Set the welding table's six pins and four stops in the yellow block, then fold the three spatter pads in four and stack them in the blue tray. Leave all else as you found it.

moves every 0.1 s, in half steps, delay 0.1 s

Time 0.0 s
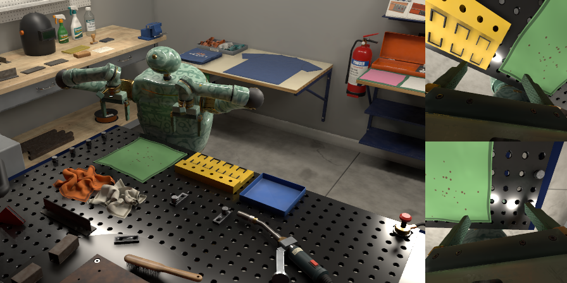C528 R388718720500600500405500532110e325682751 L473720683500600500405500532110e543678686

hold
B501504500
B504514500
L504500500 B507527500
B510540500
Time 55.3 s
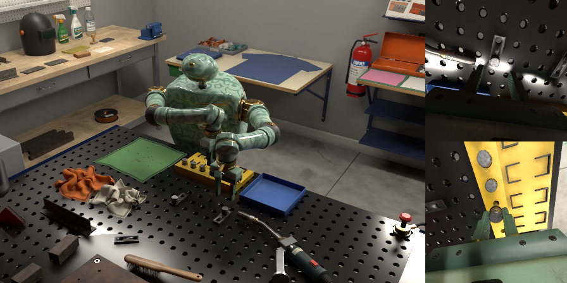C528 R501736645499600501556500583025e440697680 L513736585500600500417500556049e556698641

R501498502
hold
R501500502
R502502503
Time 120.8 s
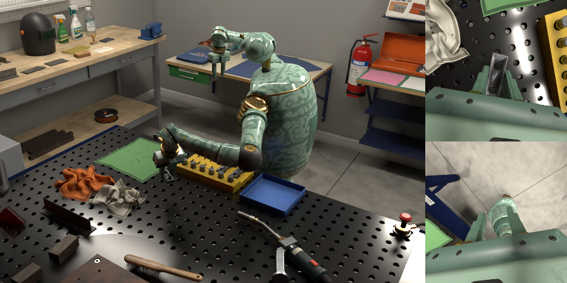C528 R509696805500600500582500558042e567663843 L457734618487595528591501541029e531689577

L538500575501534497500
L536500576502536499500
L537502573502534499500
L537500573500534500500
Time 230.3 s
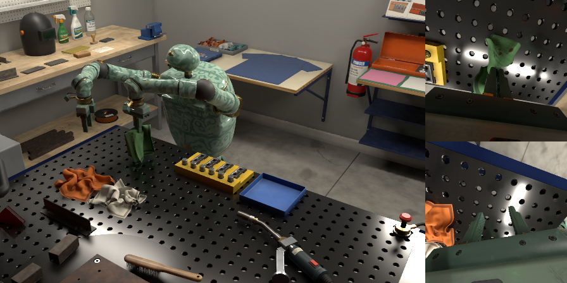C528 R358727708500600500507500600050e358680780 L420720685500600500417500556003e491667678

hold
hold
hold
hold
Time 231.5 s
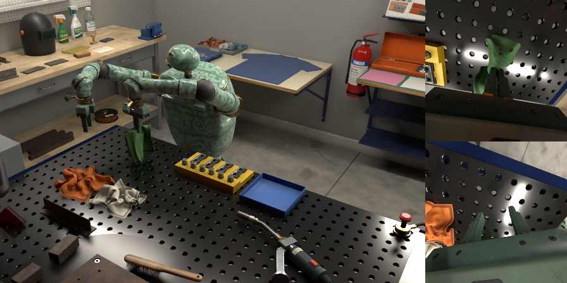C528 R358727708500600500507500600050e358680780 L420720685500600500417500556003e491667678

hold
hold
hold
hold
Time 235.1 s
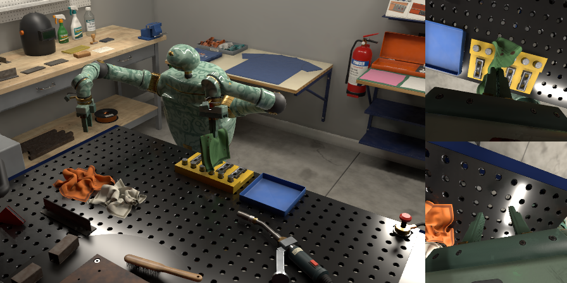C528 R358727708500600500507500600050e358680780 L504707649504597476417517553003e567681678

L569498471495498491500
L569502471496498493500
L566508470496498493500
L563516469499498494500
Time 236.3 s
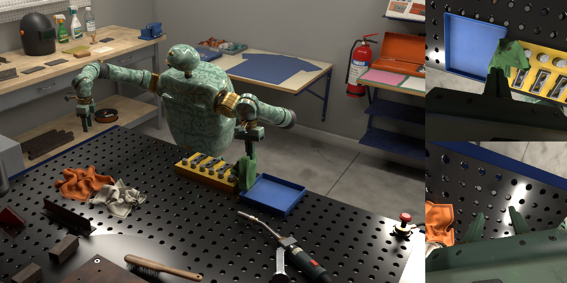C528 R358727708500600500507500600050e358680780 L540723630510598485418517555003e580702684

L510510494
L503502498500500500500
hold
hold
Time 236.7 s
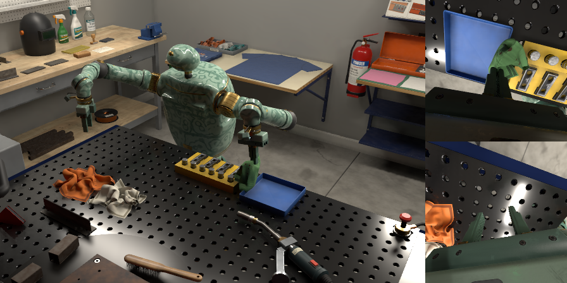C528 R358727708500600500507500600050e358680780 L543726628510599487418516555003e580703684

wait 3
L504502500
L508506498501500502500
L512512493504500502500
L517516490505500504500
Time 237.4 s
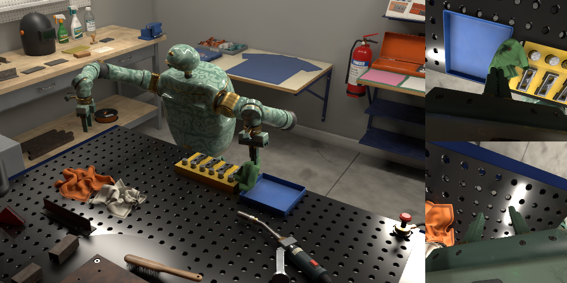C528 R358727708500600500507500600050e358680780 L544726628510599487418515555003e581703684

L521518488505500504500
L522520487505500504500
L522522487505500504500
L521520488505500504500
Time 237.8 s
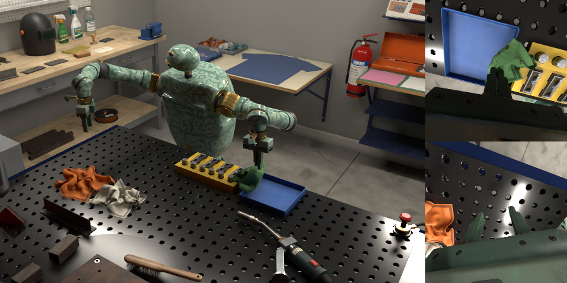C528 R358727708500600500507500600050e358680780 L548730625507599492417510555003e581704685

L521520488506500506500
L522520487506500506500
L522520487505502504500
L522520487505500504500
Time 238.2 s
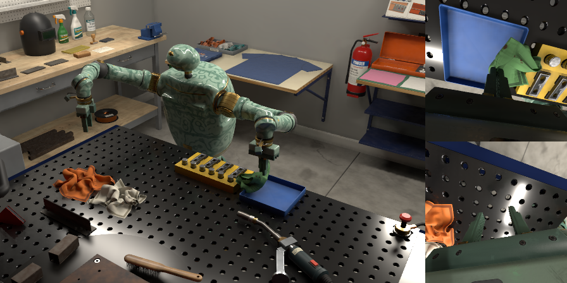C528 R358727708500600500507500600050e358680780 L552735622503600496417504556003e581705685

L522520487506500506500
L522520487506500506500
L524518486504500507500
L524518486505500509500
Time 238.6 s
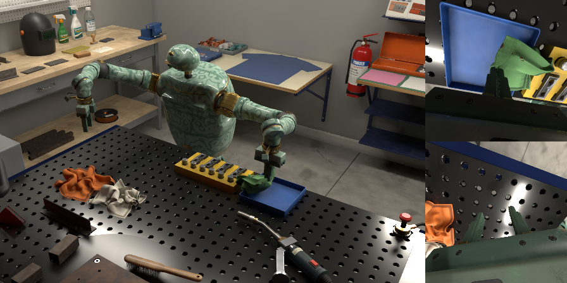C528 R358727708500600500507500600050e358680780 L557740619499600501417499556003e580705684

L521518485505500509500
L521518485505500509500
L522516487505500509500
L522516487506500510500
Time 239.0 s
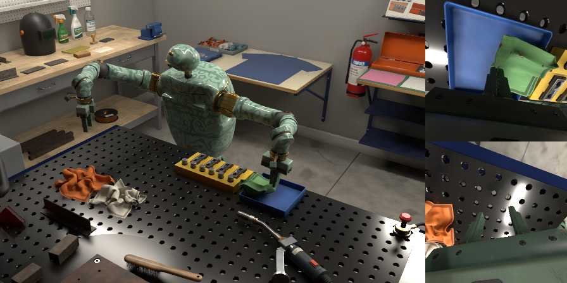C528 R358727708500600500507500600050e358680780 L562744616492600505417491556003e579704683

L521518485506500510500
L521520485505500509500
L522520487505500509500
L521520488505500509500
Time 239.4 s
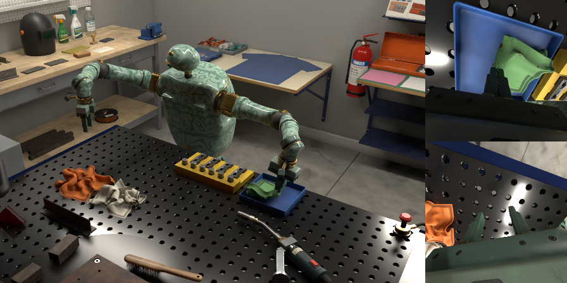C528 R358727708500600500507500600050e358680780 L567748613485598510418482555003e575701679

L519518489505500509500e464502470
L516516488504500507500e458510469
L513514490503500505500
L509512495502500503500
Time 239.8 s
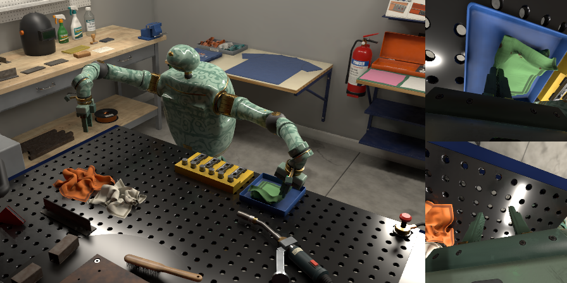C528 R358727708500600500507500600050e358680780 L571752610479597514420475554003e567702673

hold
hold
L503500501
hold
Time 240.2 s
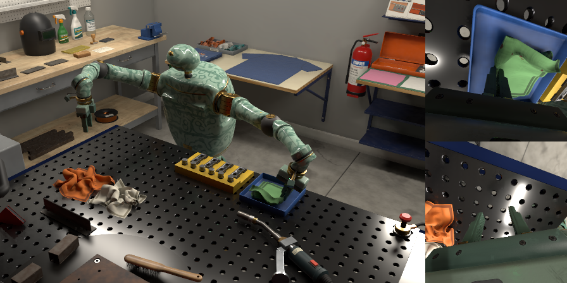C528 R358727708500600500507500600050e358680780 L572753609478596515420473554003e563702670

hold
L500500500500500500513
hold
hold
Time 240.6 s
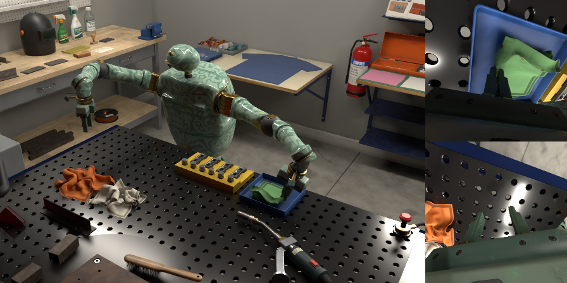C528 R358727708500600500507500600050e358680780 L572754609478596515420473554009e562702670

hold
hold
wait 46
L504498500498500497500
L510494497494500490500
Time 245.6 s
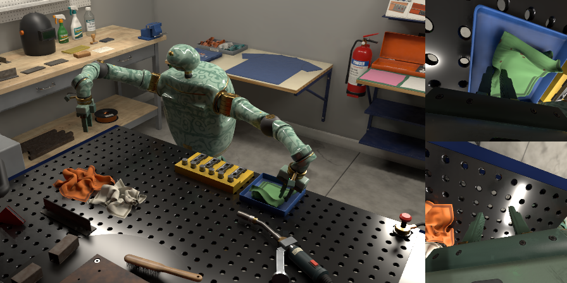C528 R358727708500600500507500600050e358680780 L572754609478596515420473554016e562703670

L516486492488500484500
L519478489486500480500
L519464489486500480500
L514450492487500482500
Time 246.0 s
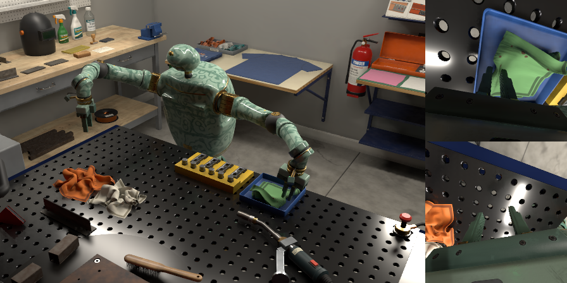C528 R358727708500600500507500600050e358680780 L575751607488599508418485556016e568701674

L504442500490500487500
L493444509494500490524
L478454513496500493500
L466464518497500495500
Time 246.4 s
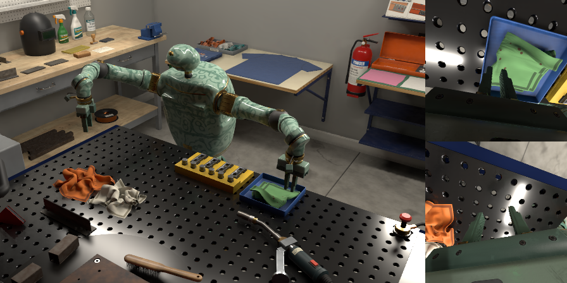C528 R358727708500600500507500600050e358680780 L576740607498600501417498556025e572699677

L455476522497500499500
L450486525498500501500
L448492526498500501500
L445492526498500501500
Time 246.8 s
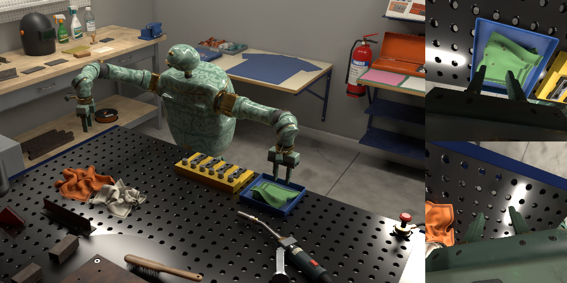C528 R358727708500600500507500600050e358680780 L567734611501600498417502556040e576701680

L445492526498500501500
L445492526498500501500
L447492525
L447492525498500501500
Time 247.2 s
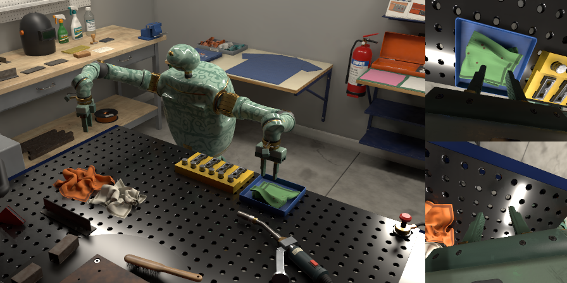C528 R358727708500600500507500600050e358680780 L555733616501600495417504556040e578702682

L445492526497500499500
L445492526
L445490526498500501500
L447490525498500501500
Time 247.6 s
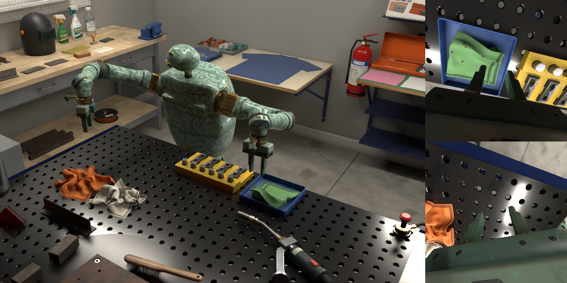C528 R358727708500600500507500600050e358680780 L544731621502600493417505555040e578702682

L447492525498500501500
L447492525497500499500
L447490525
L449490524497500499500e487480494
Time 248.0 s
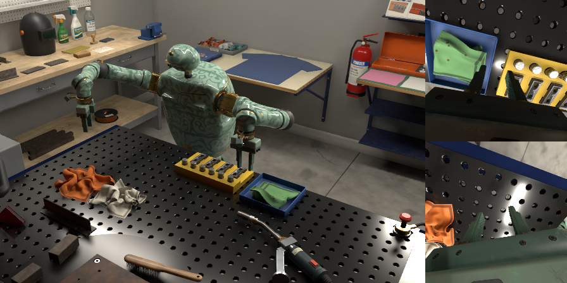C528 R358727708500600500507500600050e358680780 L532729626502600491417507555040e577700681

L452492521
L457492521498500501500
L465494516
L477494512498502501500
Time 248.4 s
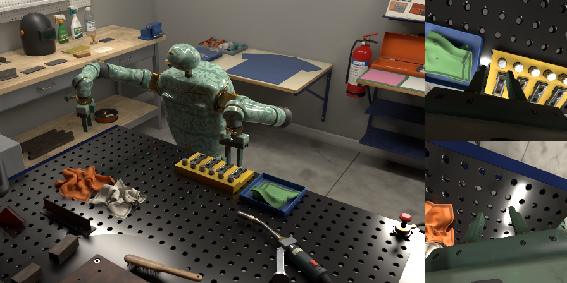C528 R358727708500600500507500600050e358679780 L522728630503599489417509555040e574697679

L490496506
L498498504
hold
hold
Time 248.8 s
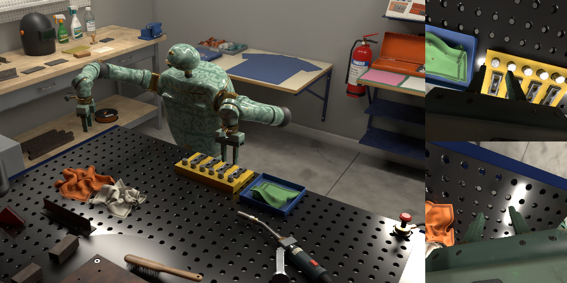C528 R358727708500600500507500600050e358679780 L519727632502599488417509555040e573696678

L511504496500500500536
L526508489503500501500
L541512483
L552516478505500501500
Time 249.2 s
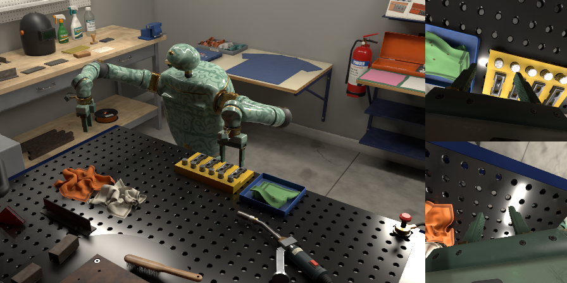C528 R358727708500600500507500600050e358679780 L522728630502599489417508556076e574697679

L562520475505500501500
L567522472505500501500
L569524471505500501500
L569524471507500500500
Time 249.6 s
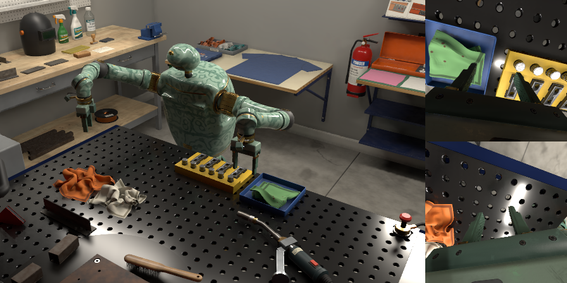C528 R358727708500600500507500600050e358679780 L535733624501600494417504556076e577701681

L569524471506500499500
L568524469504500500500
L560524471504498500500
L550524475503498501500
